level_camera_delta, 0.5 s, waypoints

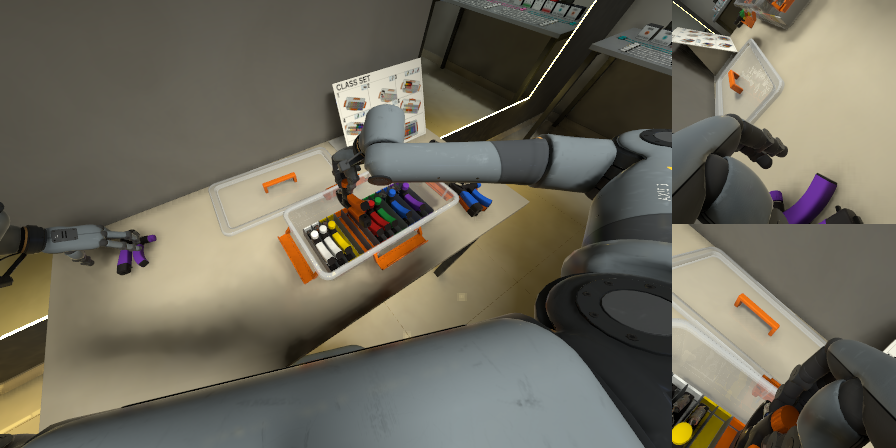R 27 456 434, 5 99 -10, -54 11 83, 14, tips 17 28 123, 25 61 125, 6 57 125, -14 43 56. L -623 576 289, -10 98 15, -87 -1 -50, 96, tips 17 11 123, 29 -103 124, 6 -104 125, -13 -40 66. Base. Camera 661, 0 83 56, 100 0 0

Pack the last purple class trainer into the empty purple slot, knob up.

R506542494504497505486t505533486i498481492m500486492r500500500 L495547508500500500481t500487501i499511500m500507500r500500499 B500500500
